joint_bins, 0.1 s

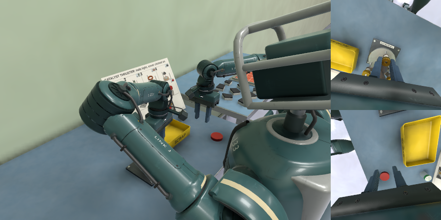R joints 120 59 -109 119 -74 88 -35, 384 -241 153, 0 1 -100, 100 3 0, 37. L joints 124 9 -117 95 -56 70 -99, 416 -4 145, 0 0 -100, -15 99 0, 22. Torso joints 356. Base. Camera -29 497 672, 55 -67 -50, -77 -64 0

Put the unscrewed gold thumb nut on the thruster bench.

128 128 128 128 128 128 128 86 130 129 130 127 130 132 127 29 128 128 128 128
